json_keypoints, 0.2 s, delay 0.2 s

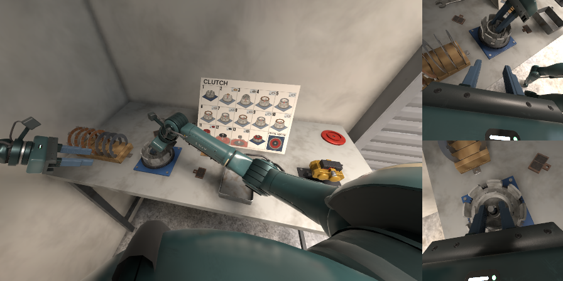R 593 48 70, 40 47 -78, 76 -65 0, 26. L 540 248 153, 20 -74 -64, -96 -26 0, 45. Base. Head -19 44. Camera 107 -27 534, 68 -24 -69, -33 -94 0
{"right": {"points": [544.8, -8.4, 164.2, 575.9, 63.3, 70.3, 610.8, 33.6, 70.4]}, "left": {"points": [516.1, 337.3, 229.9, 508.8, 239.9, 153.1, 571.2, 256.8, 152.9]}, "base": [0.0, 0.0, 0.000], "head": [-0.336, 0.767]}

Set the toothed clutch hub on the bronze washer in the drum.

{"right": {"points": [545.9, -8.7, 163.3, 571.1, 67.9, 69.3, 617.5, 28.4, 69.4]}, "left": {"points": [516.2, 337.1, 229.9, 508.9, 239.7, 153.1, 571.3, 256.7, 152.9]}, "base": [0.1, 0.0, 0.000], "head": [-0.335, 0.766]}
